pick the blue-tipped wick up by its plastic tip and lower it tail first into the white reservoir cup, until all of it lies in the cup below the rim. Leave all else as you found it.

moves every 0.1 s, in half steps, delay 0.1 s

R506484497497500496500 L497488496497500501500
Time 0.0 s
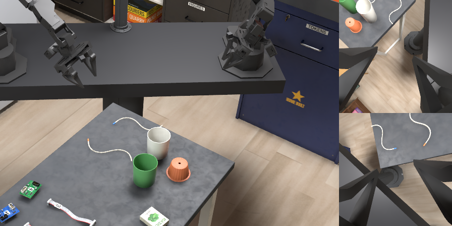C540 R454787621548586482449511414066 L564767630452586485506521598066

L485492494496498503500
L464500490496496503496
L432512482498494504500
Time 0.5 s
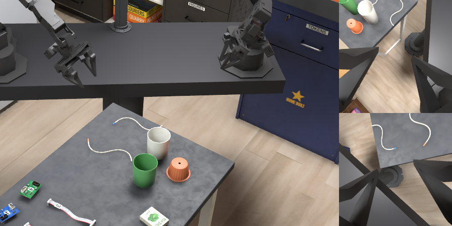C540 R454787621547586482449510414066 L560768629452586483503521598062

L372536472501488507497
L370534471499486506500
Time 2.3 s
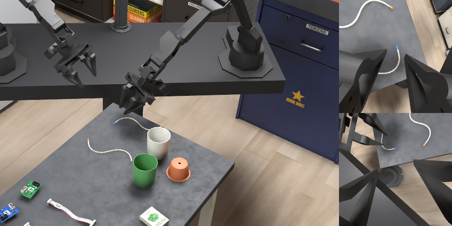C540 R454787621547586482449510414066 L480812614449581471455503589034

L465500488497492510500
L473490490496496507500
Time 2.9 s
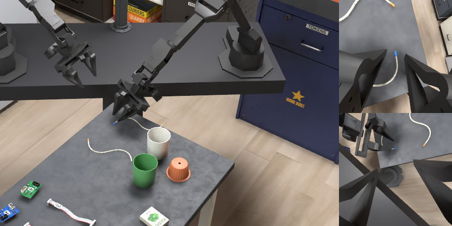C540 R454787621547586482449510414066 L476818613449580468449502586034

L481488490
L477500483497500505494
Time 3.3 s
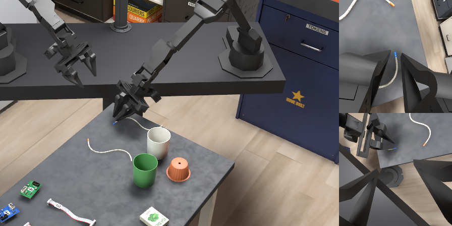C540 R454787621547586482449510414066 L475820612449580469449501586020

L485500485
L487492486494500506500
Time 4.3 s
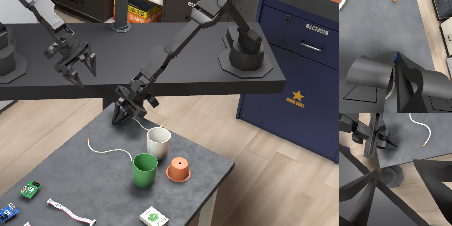C540 R454787621547586482449510414066 L474823611449580468449502586003

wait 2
L506458489497498505500
L522432484496496507500
L549398476494494508500
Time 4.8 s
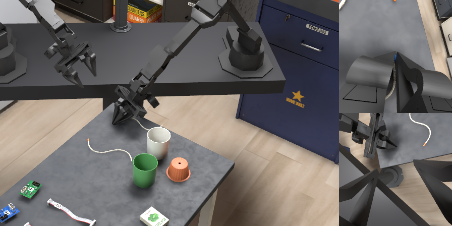C540 R454787621547586482449510414066 L474823611449580468449501586003

L570364463493492510500
L585344455492490511500
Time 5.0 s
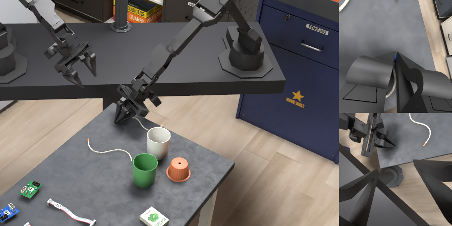C540 R454787621547586482449510414066 L477821611449580469449501586003

L594342455492490511500
L596344461493490510500
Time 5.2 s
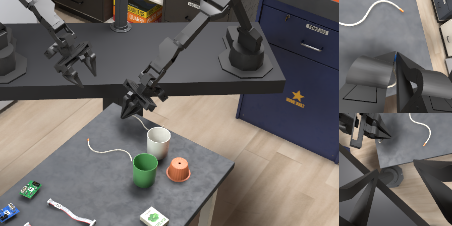C540 R454787621547586482449510414066 L485810608449579466446501584003

L595344467493492510500
L590344471493492510500
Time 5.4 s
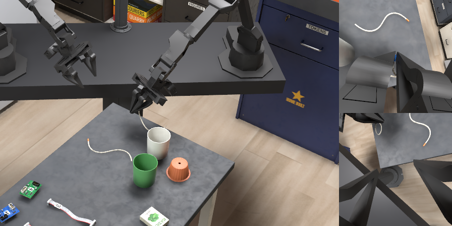C540 R454787621547586482449510414066 L491802605449578465444501583003

L587340474491492509500
L578336478491492509500
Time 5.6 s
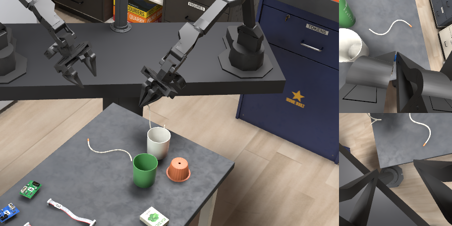C540 R454787621547586482449510414066 L498793603448577463443501582003

L565330480492492507500
L540324467491492509500
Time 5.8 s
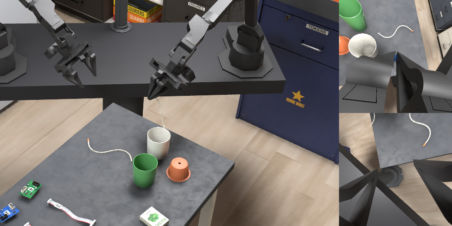C540 R454787621547586482449510414066 L506781601449577462441501581003

L517320448
L502330424488494510500
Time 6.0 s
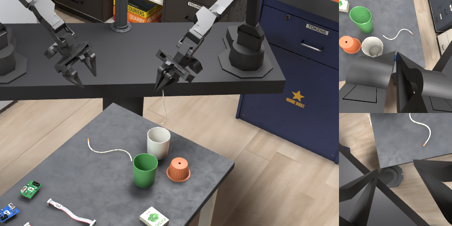C540 R454787621547586482449510414066 L509773600449577461439500580003

L500348407489494508500
L500388394493492505500
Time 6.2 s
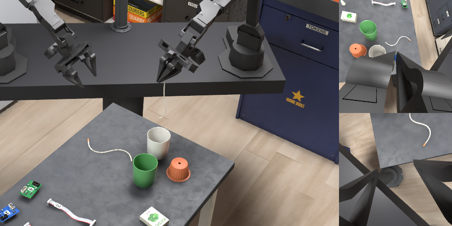C540 R454787621547586482449510414066 L509760595448575459439501579003

L501416392
L501442401495494504500
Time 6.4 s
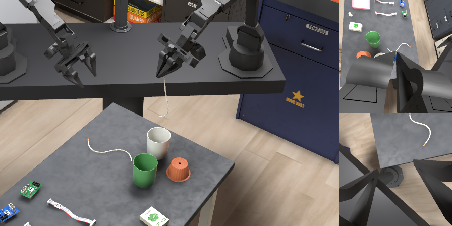C540 R454787621547586482449510414066 L508752587448574457437501578003

L501460417
L501470444
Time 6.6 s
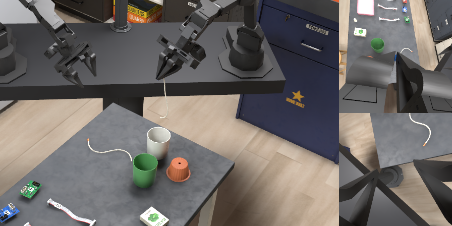C540 R454787621547586482449510414066 L508749579449574456436501577003

L501472469494498506500
hold
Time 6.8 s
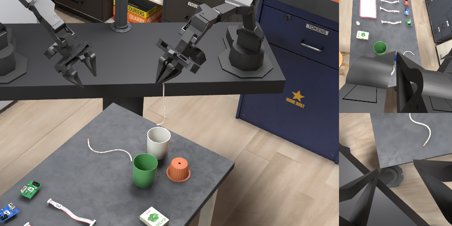C540 R454787621547586482449510414066 L508749573449574456436501577003

hold
hold
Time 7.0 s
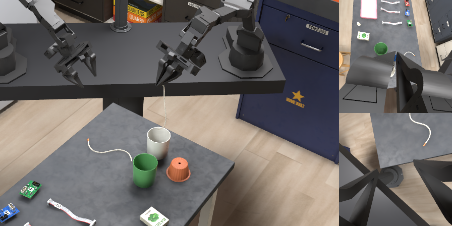C540 R454787621547586482449510414066 L508749572449574456436501577003

L502470496494498503500
hold
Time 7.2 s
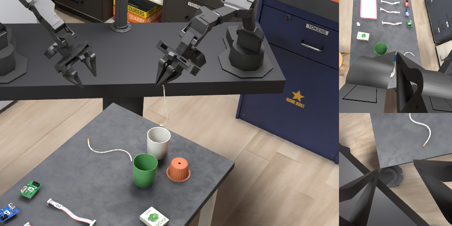C540 R454787621547586482449510414066 L508749572448574456436501577003

hold
hold
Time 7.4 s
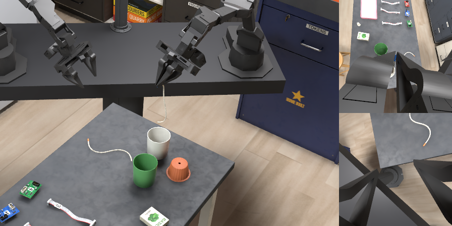C540 R454787621547586482449510414066 L508749572449574456435501576003

hold
hold
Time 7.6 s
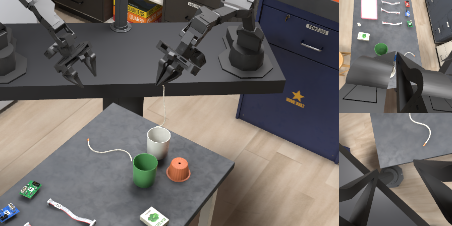C540 R454787621547586482449510414066 L508749572449574456435501576003

hold
hold
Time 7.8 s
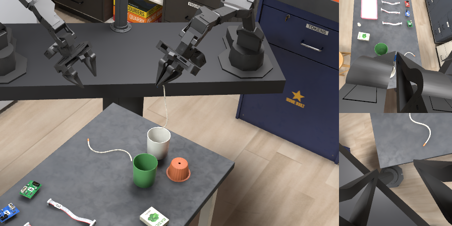C540 R454787621547586482449510414066 L508749572449574456435501576003

hold
hold
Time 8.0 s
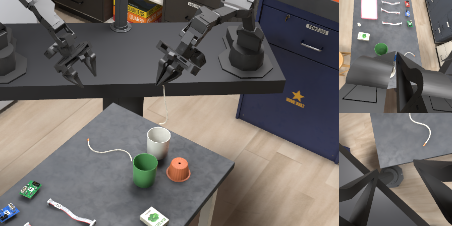C540 R454787621547586482449510414066 L508749572449574456435501576003

hold
hold
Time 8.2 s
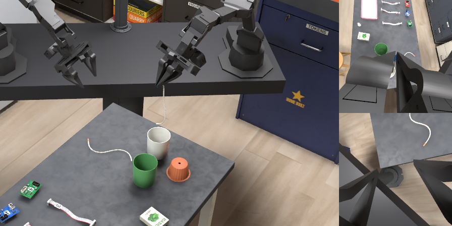C540 R454787621547586482449510414066 L508749572449574456435501576003

hold
hold
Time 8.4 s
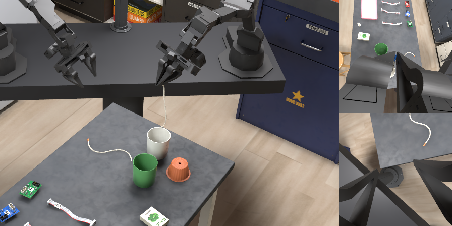C540 R454787621547586482449510414066 L508749572449574456435501576003

hold
hold
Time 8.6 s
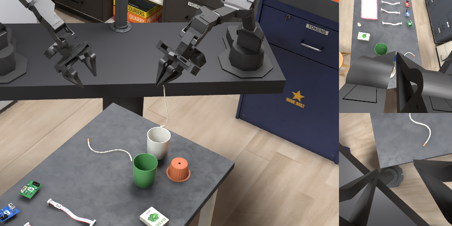C540 R454787621547586482449510414066 L508749572449574456435501576003

hold
hold
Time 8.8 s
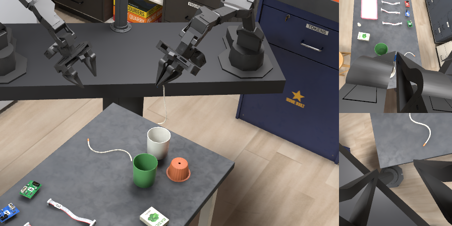C540 R454787621547586482449510414066 L508749572449574456435501576003

hold
hold
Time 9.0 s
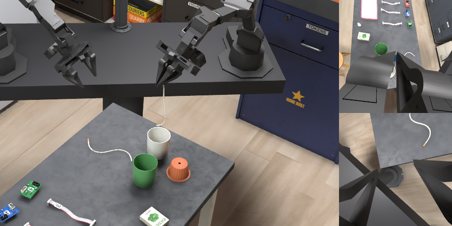C540 R454787621547586482449510414066 L508749572449574456435501576003

hold
hold
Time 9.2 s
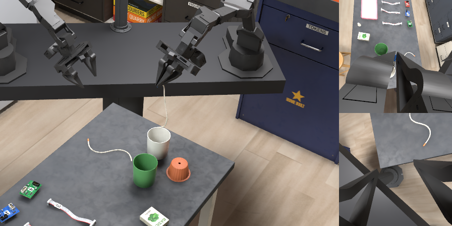C540 R454787621547586482449510414066 L508749572449574456435501576003

hold
hold
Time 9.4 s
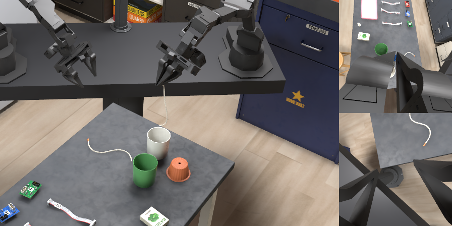C540 R454787621547586482449510414066 L508749572449574456435501576003

hold
hold
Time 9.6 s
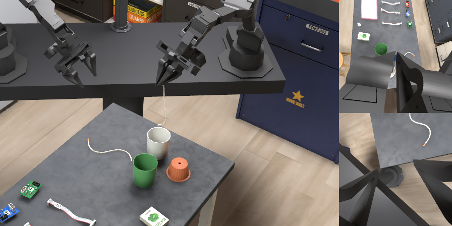C540 R454787621547586482449510414066 L508749572449574456435501576003

L499490502
L497508505
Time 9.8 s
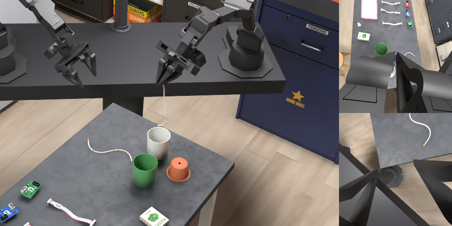C540 R454787621547586482449510414066 L508749572449574456435501576003

L498530508
L496528512
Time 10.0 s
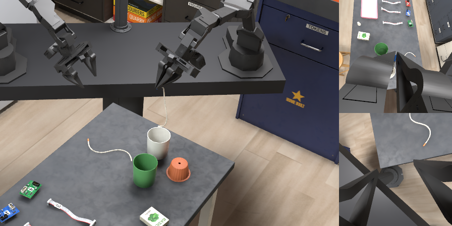C540 R454787621547586482449510414066 L508752571449574456435501576003

L492528514494502503500
L491534513495502502500
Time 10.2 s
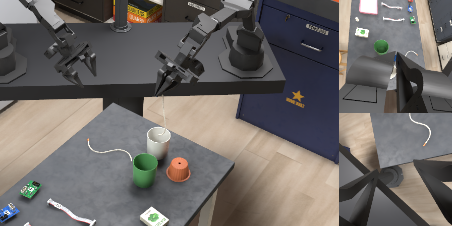C540 R454787621547586482449510414066 L508760571450575456435500576003

L492542516499502497500
L492546516502502492500
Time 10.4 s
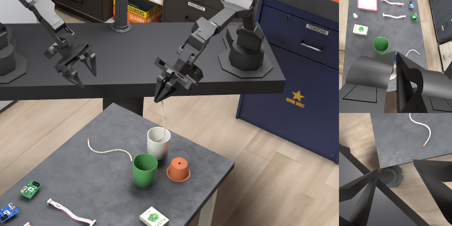C540 R454787621547586482449510414066 L508765572450575457435500576003

L493552517506502489500
L493564517509502487500
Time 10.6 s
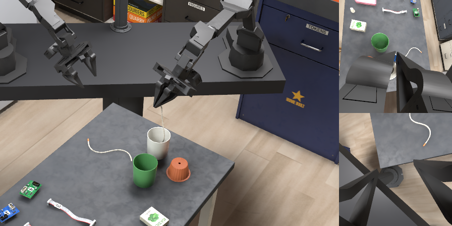C540 R454787621547586482449510414066 L508770573452577458435501576003

L494576515512500486500
L495578513512500486500
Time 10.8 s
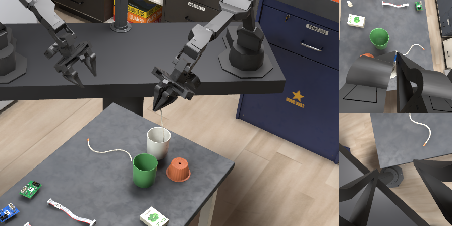C540 R454787621547586482449510414066 L507776574455580460435501576003

L495578509512500486500
L496578507512500486500
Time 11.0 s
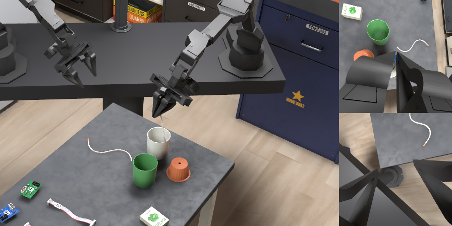C540 R454787621547586482449510414066 L508785575459584464435501576003

L499574506510500485500
L498564504509500487500
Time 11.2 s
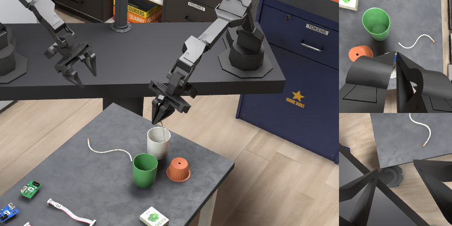C540 R454787621547586482449510414066 L508791576462587467435501576003

L496554500507502488500
L495546497505502491500
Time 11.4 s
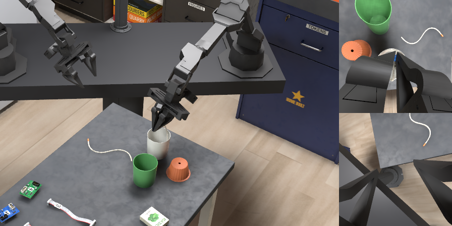C540 R454787621547586482449510414066 L509800577468590472435501576003

L495536497504500493500
L495526497502500496500
